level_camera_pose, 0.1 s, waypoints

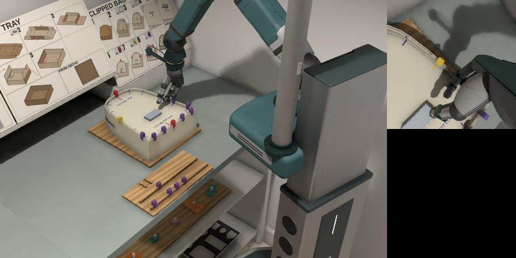R -87 1067 1564, -33 80 -50, 44 60 66, 15, tips 21 8 125, 20 38 111, 5 38 60. Base. Camera 1979, 0 60 80, 100 -1 0
R478767641467580450544560566015t500500500i500500500m500500500 B500500500

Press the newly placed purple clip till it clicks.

R478762637467580450545560567016i500500501m500501501 B499500500
